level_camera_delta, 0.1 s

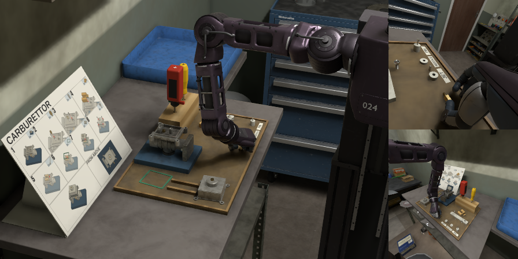R 156 1083 1646, -1 92 38, 94 -12 31, 9, tips 15 24 90, 15 55 91, 5 36 63, -8 34 56, -18 33 50. Base. Camera 2002, 1 53 85, 100 -1 0

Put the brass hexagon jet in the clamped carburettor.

R500500498508520504501t500500500i500500500m500500500r500500500l500500500 B500500500
